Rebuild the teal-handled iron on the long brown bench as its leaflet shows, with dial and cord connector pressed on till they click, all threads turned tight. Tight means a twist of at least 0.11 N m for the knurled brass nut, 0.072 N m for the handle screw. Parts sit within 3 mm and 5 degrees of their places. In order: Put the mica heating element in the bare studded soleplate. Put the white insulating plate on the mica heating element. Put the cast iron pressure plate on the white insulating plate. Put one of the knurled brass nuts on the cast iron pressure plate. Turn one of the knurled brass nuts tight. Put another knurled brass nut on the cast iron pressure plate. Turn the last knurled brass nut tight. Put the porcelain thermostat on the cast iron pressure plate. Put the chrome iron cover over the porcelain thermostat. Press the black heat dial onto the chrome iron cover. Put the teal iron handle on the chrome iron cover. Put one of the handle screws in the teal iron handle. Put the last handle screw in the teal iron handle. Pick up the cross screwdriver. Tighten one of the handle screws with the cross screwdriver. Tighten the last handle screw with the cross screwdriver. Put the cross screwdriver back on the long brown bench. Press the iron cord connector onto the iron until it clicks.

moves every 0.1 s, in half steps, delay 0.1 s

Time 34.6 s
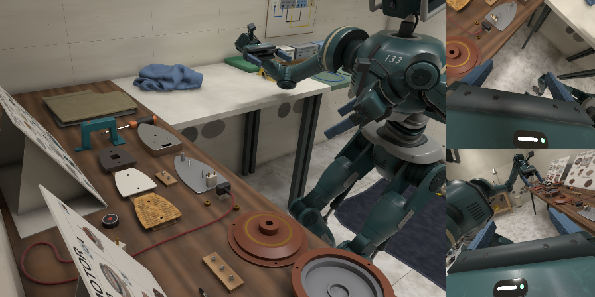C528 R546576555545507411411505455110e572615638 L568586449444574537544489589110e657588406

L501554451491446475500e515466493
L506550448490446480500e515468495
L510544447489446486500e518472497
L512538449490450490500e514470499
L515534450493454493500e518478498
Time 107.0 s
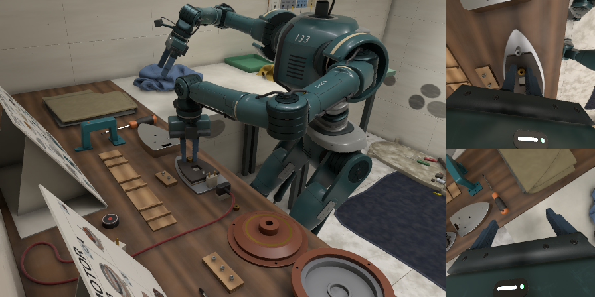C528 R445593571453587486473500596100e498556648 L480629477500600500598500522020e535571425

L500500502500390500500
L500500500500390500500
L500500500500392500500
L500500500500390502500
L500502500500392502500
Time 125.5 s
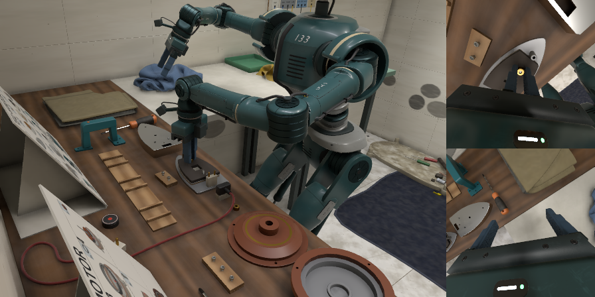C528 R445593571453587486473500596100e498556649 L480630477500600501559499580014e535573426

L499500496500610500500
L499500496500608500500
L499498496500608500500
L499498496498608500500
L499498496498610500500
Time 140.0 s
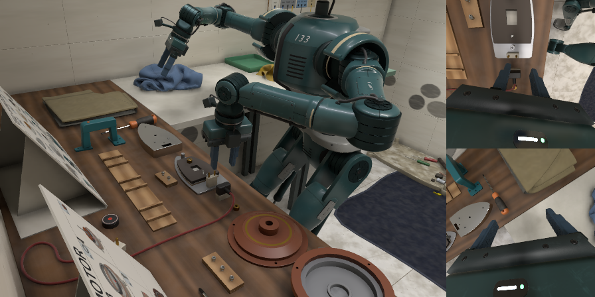C528 R445593571453587486473500596100e498556648 L504618451493599513591501542040e573565405

L520500476502462502500
L520500476503462504500
L520500476503462504500
L521502473502462502500
L519502474502462502500
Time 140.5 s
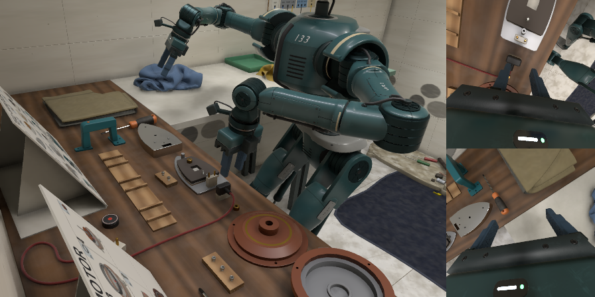C528 R445593571453587486473500596100e498556648 L509618445487598513572500569040e585564404

L520502476503462504500
L520502476501462504500
L518504476501462504500
L518508478501462504500
L518510478501462504500
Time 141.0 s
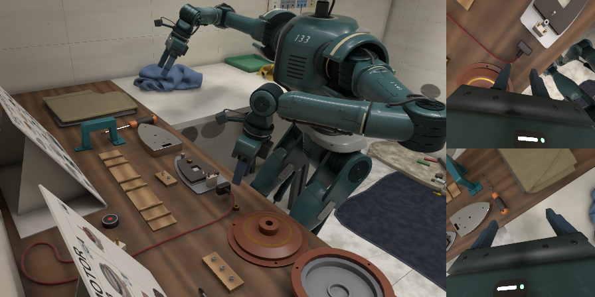C528 R445593571453587486473500596100e498556648 L514618438479597509540500592040e595563404

L518512478501464504500
L516510478501470504500
L515510481500476502500
L511508486500484502500
L508506490500492500500
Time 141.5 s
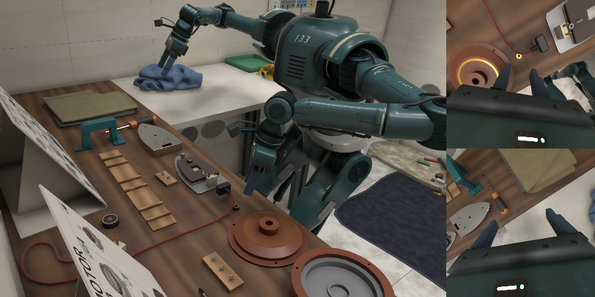C528 R445593571453587486473500596100e498556648 L519621432474597502510500599040e604563405

hold
L502502498
hold
hold
hold
L496504501501502496485
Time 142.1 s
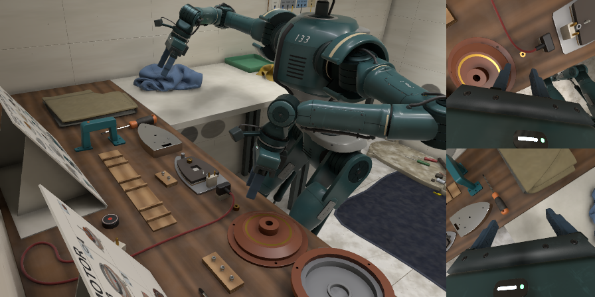C528 R445593571453587486473500596100e498556648 L520622430474597502507500600040e605562406

L492508502500504488500
L484516501498506480500
L480520502497510474500
L480524504497510472500
L482524503497508476500e433508499
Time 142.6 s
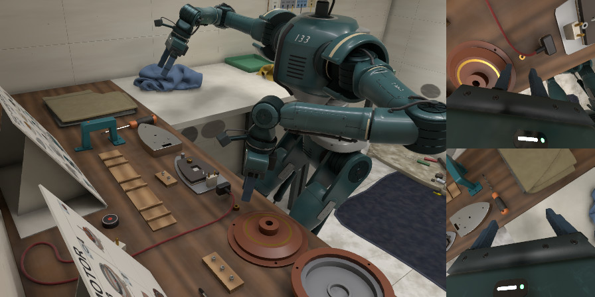C528 R445593571452587486473500596100e498556648 L517625431488599502512500599032e594565404

L488526502497506486500e457502500
L494528499499502494500
L498528498
L498526500
L496522501
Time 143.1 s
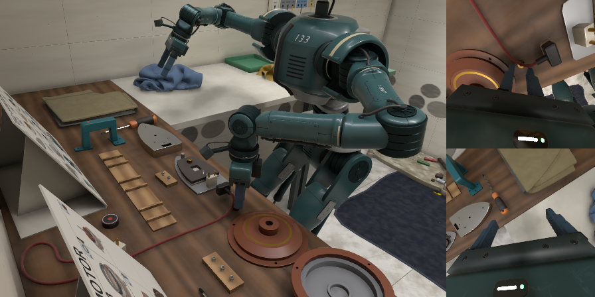C528 R445593571453587486473500596100e498556648 L514632431500600500516499599025e584567404

L492514502
L494508501
L496504501
hold
L498500500
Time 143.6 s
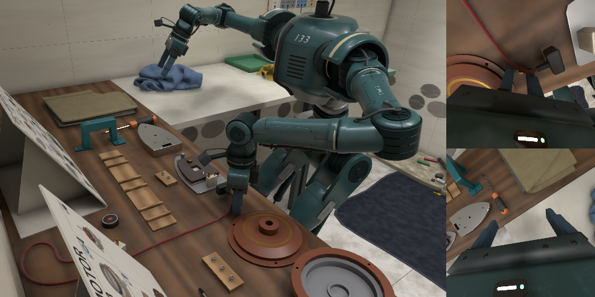C528 R445593571452587486473500596100e498556648 L513636431500600500515500599025e582568404

L500500500500500500484
L500500500
hold
hold
hold
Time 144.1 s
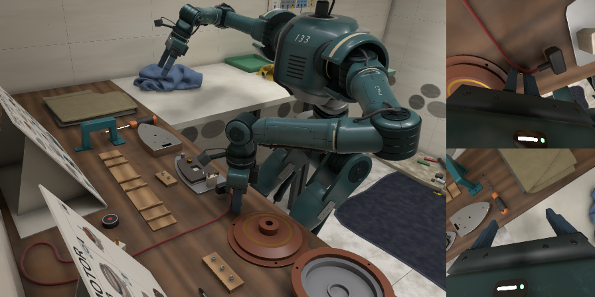C528 R445593571453587486473500596100e498556648 L513636431500600500515500599013e582568404

hold
L502498500500500500495
L504494499
L504484499
L504474501500502500500
L501460506500506500500
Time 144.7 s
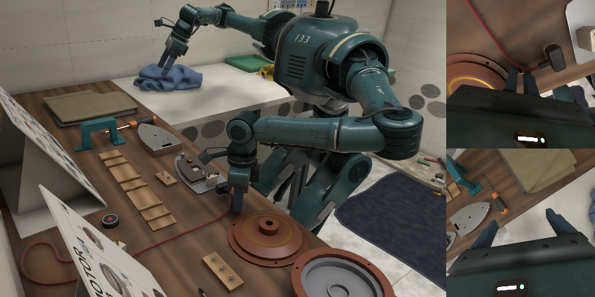C528 R445593571453587486473500596100e498556648 L514635431500600500516500599013e583568404

L496450511500510500500
L486444523500516500500
L476444533500524500500
L466452543500530500500
L459464551500534498500
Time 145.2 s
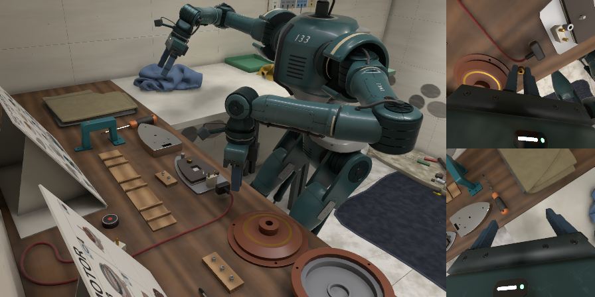C528 R445593571452587486473500596100e498556648 L511621436499600500528500596013e580565404

L457480553500538498500
L457492553500538500500
L459498553502538502500
L459504551500538502500
L463508548500536500500e447498521
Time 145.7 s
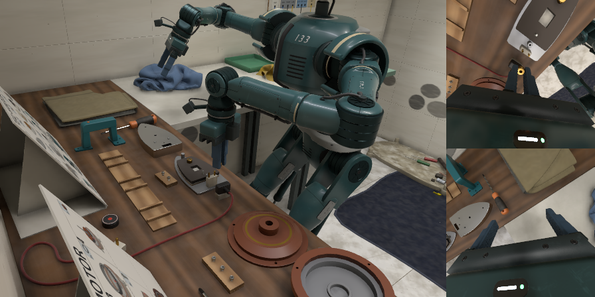C528 R445593571452587486473500596100e498556648 L501616448500600500556500583013e563565408

L466512545500532500500
L470512536500526500500
L479512529500520500500
L485508517500512500500
L492504510
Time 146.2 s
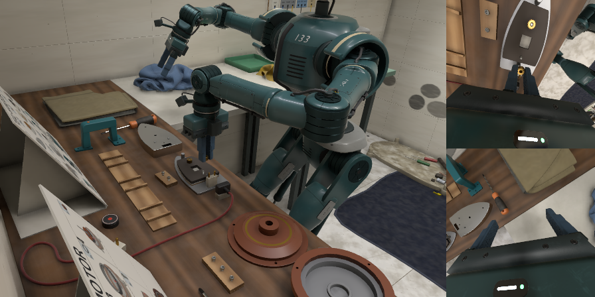C528 R445593571453587486473500596100e498556648 L492619461500600500579500561013e550565414

L497502505
hold
hold
hold
L500506498
L498512498
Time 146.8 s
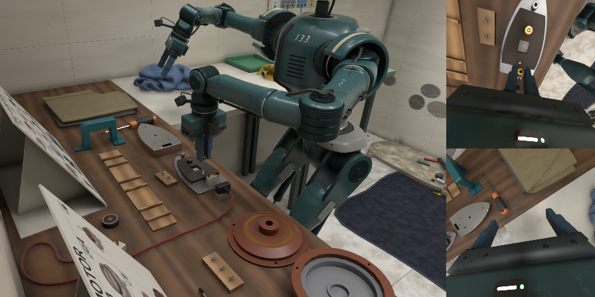C528 R445593571453587486473500596100e498556648 L491620462500600500580500560013e549566415

L498518498502500500500
L498522500
L500524498
L500522498
L500516498
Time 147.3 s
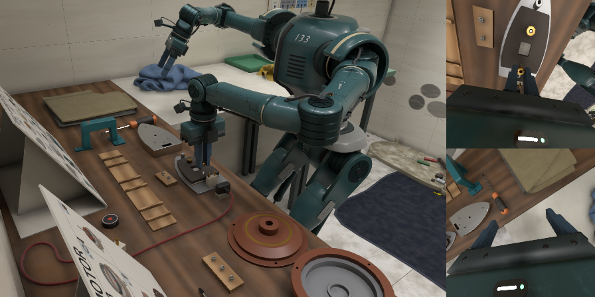C528 R445593571453587486473500596100e498556648 L490625462501600501580499560013e549568415

L498508500
hold
hold
L500500500
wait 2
L502502500
hold
L502504500
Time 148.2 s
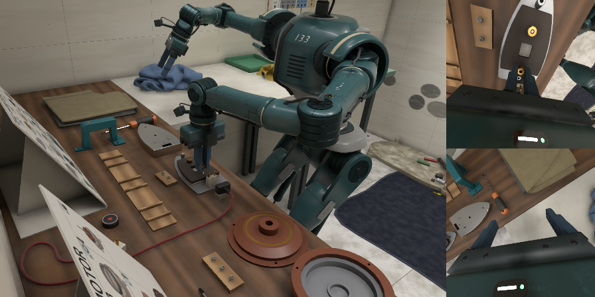C528 R445593571453587486473500596100e498556648 L490627462500600501580499560013e549569415

L500508500
L500510500
L500510500
L500510500
L500500500
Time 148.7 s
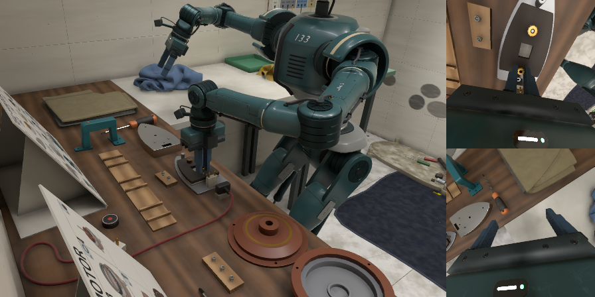C528 R445593571452587486473500596100e498555648 L490628462500600501580499560013e549570415

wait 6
L500502500
hold
L502504498
hold
L502504498498500500500
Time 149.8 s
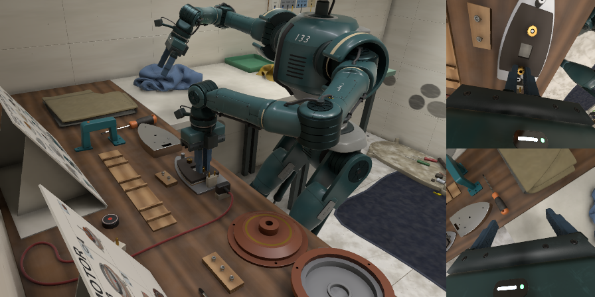C528 R445593571452587486473500596100e498555648 L490628462500600501580499560013e549570415

hold
hold
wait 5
L503502495502500498500
hold
hold
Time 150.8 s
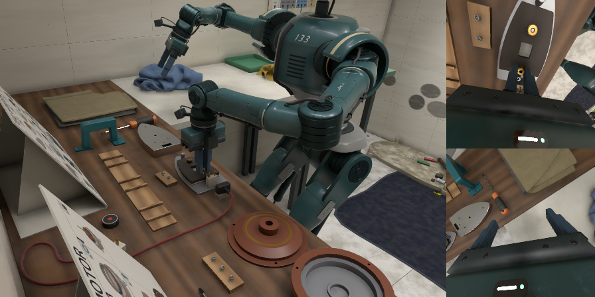C528 R445593571453587486473500596100e498556648 L491629461501600501580499560013e549570415

hold
hold
hold
hold
L500502500
hold
L500504500
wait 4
L498502500
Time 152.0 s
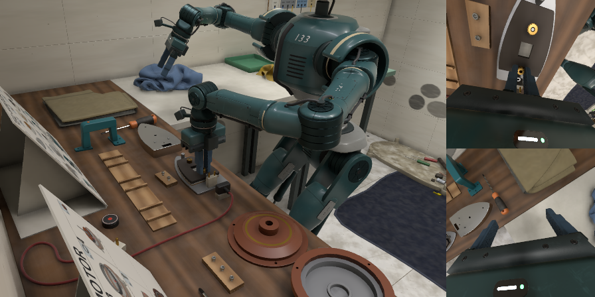C528 R445593571453587486473500596100e498556648 L491629461501600501580499560013e550570415

hold
L500504500
hold
L500504500
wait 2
L500504500500544500505
L500504500500586500500
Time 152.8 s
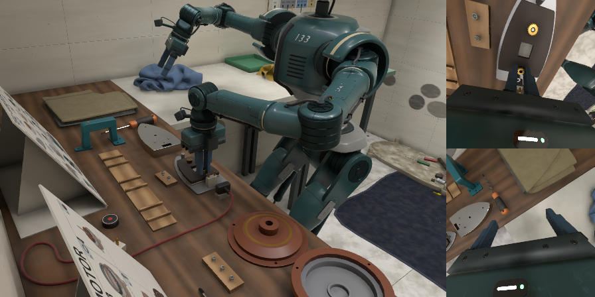C528 R445593571452587486473500596100e498556648 L491630461501600501580499560013e549570415

L500504500502602500500
L500504500502598500500
L500504500502566500500
L500504500500524500510
L500504502500468500507
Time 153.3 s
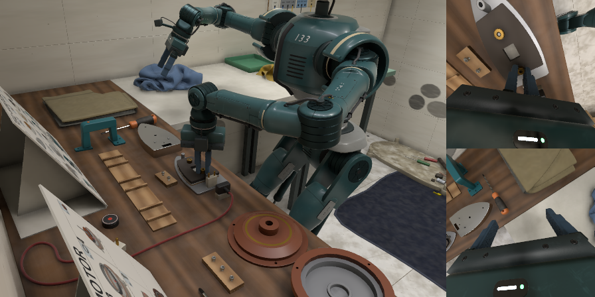C528 R445593571452587486473500596100e498556648 L490630461501600501599500487013e549570415

L500500502500422500500
L500498502500402500500
L500500500498396500500e500500500
L500500500498396498500
L500500500500398500500
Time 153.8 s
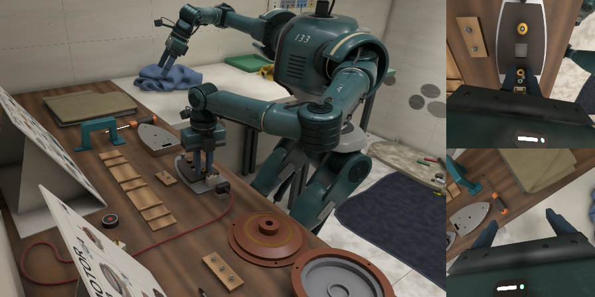C528 R445593571453587486473500596100e498555648 L491630462500600501587499550020e549571415

L500500500500398500500
L500500500498406500500
L500500500498436500500
L500500502500478500490
L500500500502534500500
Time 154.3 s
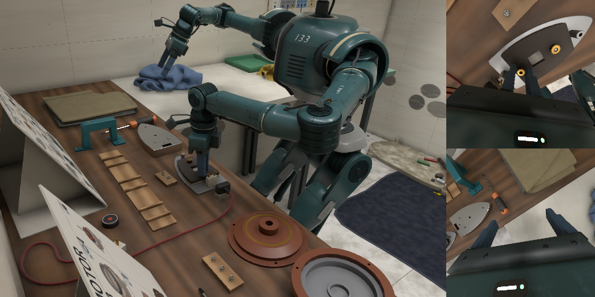C528 R445593571453587486473500596100e498555648 L490630462501600501524499597020e549572415

L500500500502580500500
L500500500500600500495
L500500500500602500500
L500500500502602500500e500488498
L500500500502602500500
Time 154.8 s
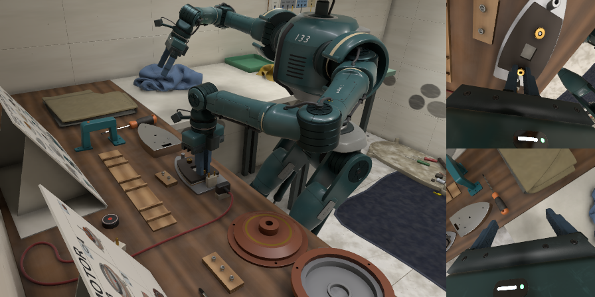C528 R445593571453587486473500596100e498555648 L490630462501600500576499565013e549572415

L500500500502602500500
L500500500500596500500
L500500500500564500500
L500500500500522500510
L500500500500466500507
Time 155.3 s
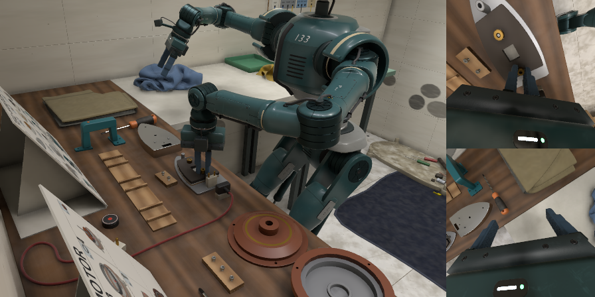C528 R445593571453587486473500596100e498555648 L490630462501600500599499490013e549570415

L500500500500422500500
L500500500500402500500
L500500500500398500500
L500500500498396500500e500500500
L500500500498398498500
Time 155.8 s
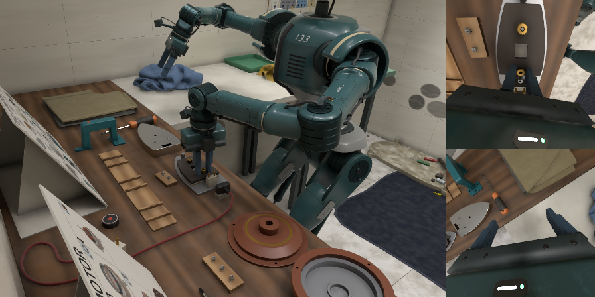C528 R445593571453587486473500596100e498555648 L490630462500600501587499549020e549571415

L500500500500398500500
L500502500500404500500
L500500500498436500500
L500500500500478500490
L500500500500534500500
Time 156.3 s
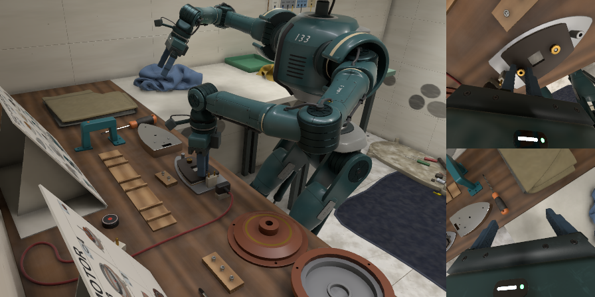C528 R445593571452587486473500596100e498555648 L490630462501600501524499597020e549572415

L500500500500580500500
L500500500500600500495
L500500500502602500500
L500500500502602500500
L500500500502602500500e500488498
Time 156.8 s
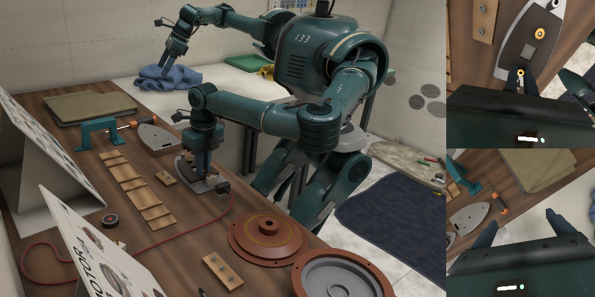C528 R445593571453587486473500596100e498555648 L490630462501600501576499565013e549572415

L500500500500604500500
L500500500500596500500
L500500500500562500500
L500500500502522500510
L500500500500466500507
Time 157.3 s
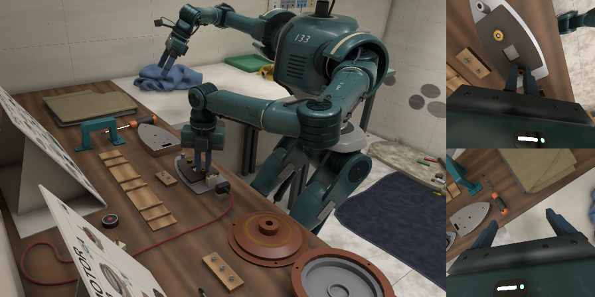C528 R445593571453587486473500596100e498555648 L490630462500600500599500487013e549570415

L500500498500420500500
L500500500500400500500
L500500500498398500500
L500500500498398498500
L500500500500396500500e500500500
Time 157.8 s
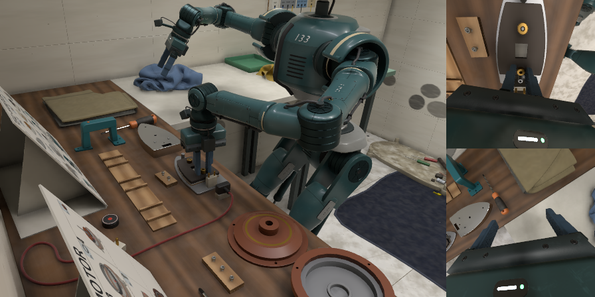C528 R445593571452587486473500596100e498555648 L490630462500600501587499549020e549571415

L500500500500398500500
L500500500498404500500
L500500500498436500500
L500500500500478500490
L500500500502534500500
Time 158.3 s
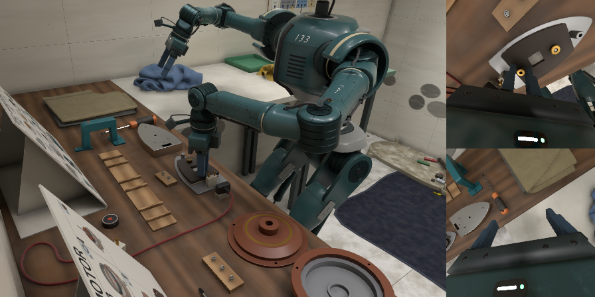C528 R445593571453587486473500596100e498556648 L490630462501600501524499597020e549572415

L500500500502580500500
L500500500500600500495
L500500500500602500500
L500500500502602500500
L500500500502602500500
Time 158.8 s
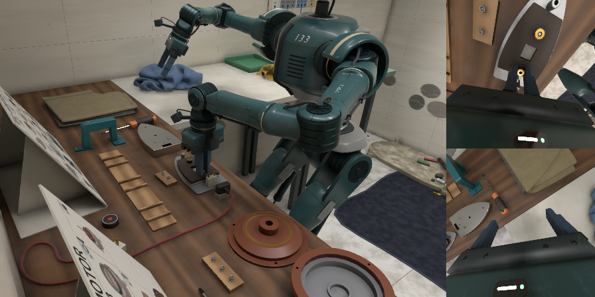C528 R445593571452587486473500596100e498556648 L490630462501600501570499572014e549571415

L500500498502604500500
L500500498500596500500e500488498
L500500498500562500500
L500500498500528500500
hold
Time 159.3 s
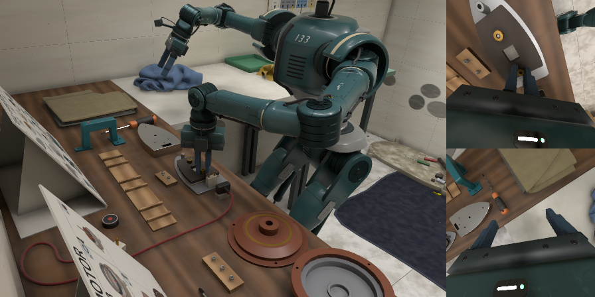C528 R445593571453587486473500596100e498556648 L490630462501600501599499486014e549569415

hold
L500498498500456500510
L500496498498412500506
L502498500498398500500
L500500500500398500500
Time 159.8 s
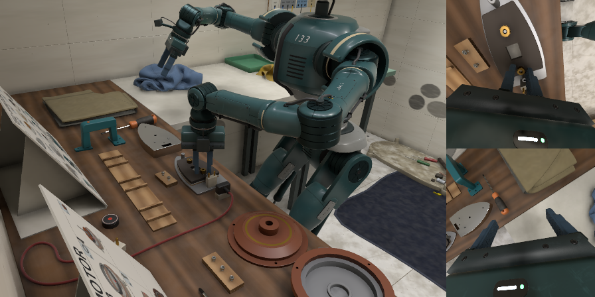C528 R445593571453587486473500596100e498556648 L490630461501600501600499505022e549570415

L500500500500398500500
L500500500498398500500
L500500500498398500500
L500500500500404500500e500498500
L500500500500438500500
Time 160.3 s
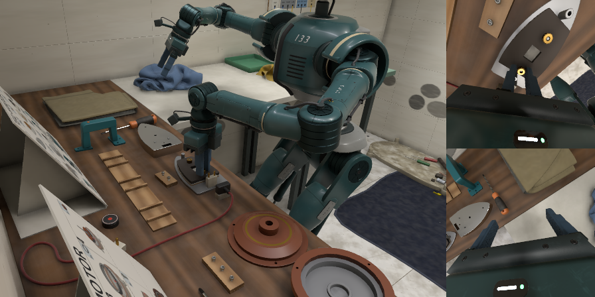C528 R445593571453587486473500596100e498556648 L490630461500600501545499589020e550572415

L500500500500480500490
L500500500500534500500
L500500500500580500500
L500500498500600500500
L500500498500602500500
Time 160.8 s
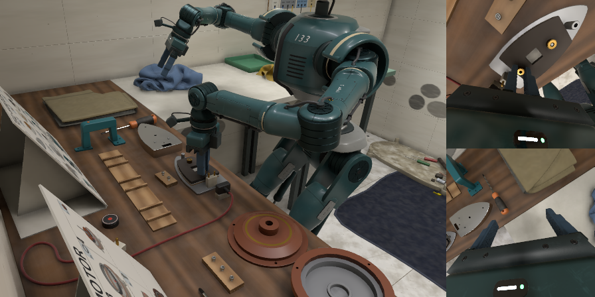C528 R445593571453587486473500596100e498556649 L490630462500600501546499589014e549571415

L500500498500602500495
L500500498500602500500
L500500498502602500500
L500500498502596500500
L500500498500564500500
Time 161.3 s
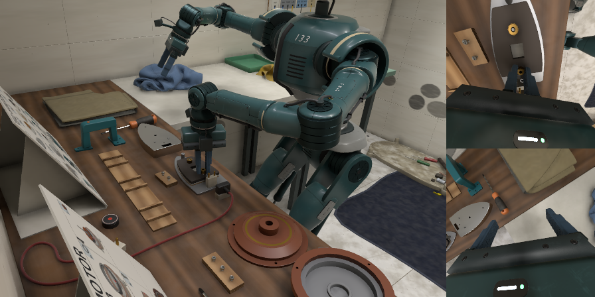C528 R445593571453587486473500596100e498556648 L490630462501600501597499523014e549570415

L500500498500522500510
L500500498500466500506
L502500500498420500500e500498500
L502500502498400500500
L500500500500398500500
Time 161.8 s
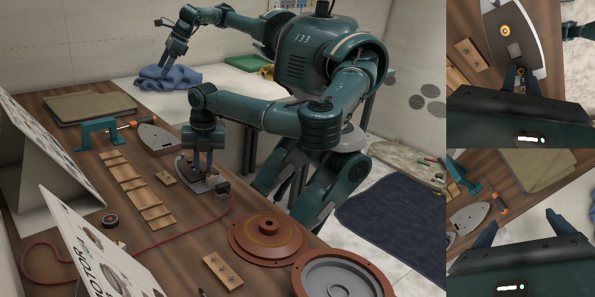C528 R445593571453587486473500596100e498555648 L490630461501600501600499505020e549570415

L500500500500398500500
L500500500498398500500
L500500502498398500500
L500500500500404500500
L500500500500436500500
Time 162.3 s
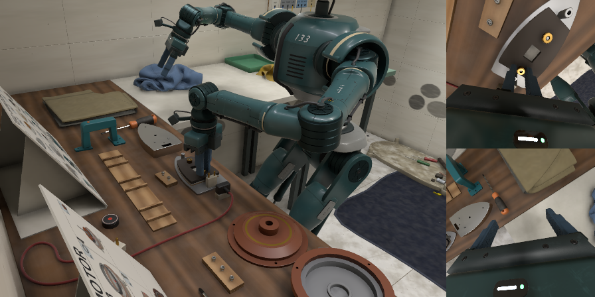C528 R445593571453587486473500596100e498555648 L491630461500600501554499584020e550572415

L500500500500478500490
L500500500500534500500e500490498
L500500500500580500500
L500500498500600500500
L500500498500602500500
